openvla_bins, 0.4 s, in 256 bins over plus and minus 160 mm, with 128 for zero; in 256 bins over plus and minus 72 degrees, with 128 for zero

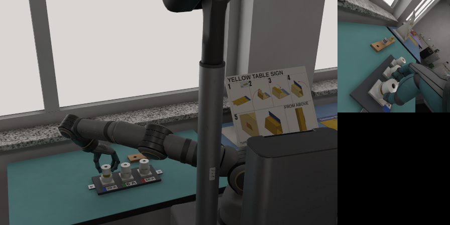R -217 196 1368, -1 91 41, 93 -14 33, 27, tips 11 17 104, 21 57 105, 5 58 106. Base. Camera 792, -1 -92 -40

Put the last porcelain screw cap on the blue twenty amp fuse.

127 128 128 128 92 112 105 126 120 129 128 132 128 128 133 129 128 128 128
